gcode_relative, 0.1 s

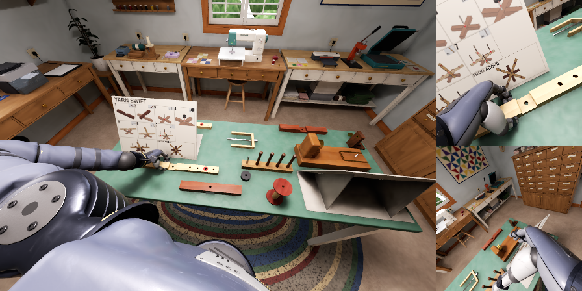R 489 -278 469, 42 68 -59, 73 -64 -22, 96, tips 15 -12 123, 21 106 124, 4 106 125, -13 107 122, -28 104 102. L 342 462 16, 9 -24 -97, -93 -37 0, 29, tips 15 -24 124, 23 -68 125, 7 -68 125, -9 -40 59, -21 -40 53. Base. Head 28 50. Camera 117 35 654, 56 30 -77, 47 -88 0

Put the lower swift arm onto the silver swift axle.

T2 G91 G1 X0.3 Y-0.4 Z5.2 A-1.8 B-0.9 C0.0 S14.3
